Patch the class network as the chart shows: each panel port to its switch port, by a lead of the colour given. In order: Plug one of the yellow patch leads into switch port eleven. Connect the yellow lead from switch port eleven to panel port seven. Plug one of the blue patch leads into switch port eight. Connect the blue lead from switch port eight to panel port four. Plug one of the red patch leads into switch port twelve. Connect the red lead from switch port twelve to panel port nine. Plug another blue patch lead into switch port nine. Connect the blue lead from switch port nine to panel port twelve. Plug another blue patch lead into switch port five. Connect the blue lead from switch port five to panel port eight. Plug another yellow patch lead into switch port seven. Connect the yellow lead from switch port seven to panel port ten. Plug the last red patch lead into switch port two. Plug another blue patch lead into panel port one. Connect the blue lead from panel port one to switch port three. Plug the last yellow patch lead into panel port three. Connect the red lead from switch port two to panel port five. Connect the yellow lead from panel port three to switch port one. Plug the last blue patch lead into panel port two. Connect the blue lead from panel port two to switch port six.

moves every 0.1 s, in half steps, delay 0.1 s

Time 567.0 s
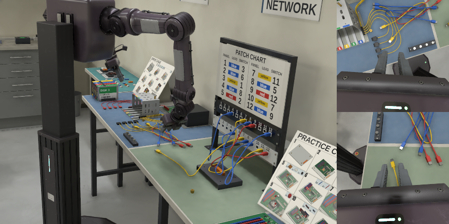C518 R502666692461573557582500557023e513540635 L444629778542591502504500400023e353571818

R479550526499478499500
R481556518499488499500
R486546509
R493532505
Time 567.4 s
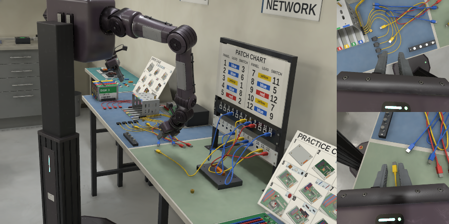C518 R499677696455573551575500566023e515552639 L444629778542591502504500400023e353571818

R496516502500500500500
hold
hold
R495516506506500497500
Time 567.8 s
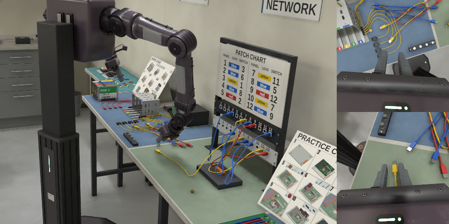C518 R499680696455573551575500566023e515554640 L444629778542591502504500400023e353571818

R493534510510500495500
R492544512511502494500
R493544510512502492500
R493540507
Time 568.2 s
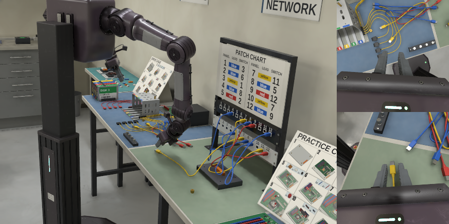C518 R498689699458570558575491565023e514563643 L444629778542591502504500400023e353571818

R496532504503500497500
R497524503
R496514502
R496506502
